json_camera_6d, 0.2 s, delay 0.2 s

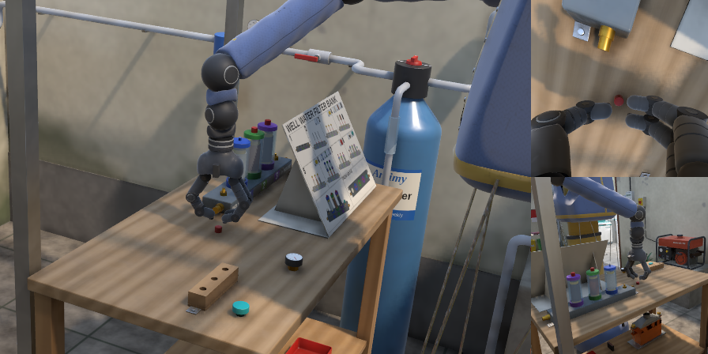R -113 102 1891, -4 95 32, 98 10 -15, 20, tips 0 -23 158, 15 20 159, -15 20 160. Base. Camera 798, 8 -93 -35
{"arm": {"position": [-0.113, 0.102, 1.891], "rotation": [0.176, -0.310, 0.934, 0.983, 0.097, -0.153], "gripper": 0.020, "thumb": [0.000, -0.023, 0.158], "index": [0.015, 0.020, 0.159], "middle": [-0.015, 0.020, 0.160]}, "base": [0.000, 0.000, 0.000]}

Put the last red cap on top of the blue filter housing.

{"arm": {"position": [-0.114, 0.107, 1.893], "rotation": [0.257, -0.312, 0.914, 0.963, 0.165, -0.214], "gripper": 0.021, "thumb": [0.000, -0.022, 0.158], "index": [0.015, 0.021, 0.160], "middle": [-0.015, 0.021, 0.160]}, "base": [0.000, 0.000, 0.000]}
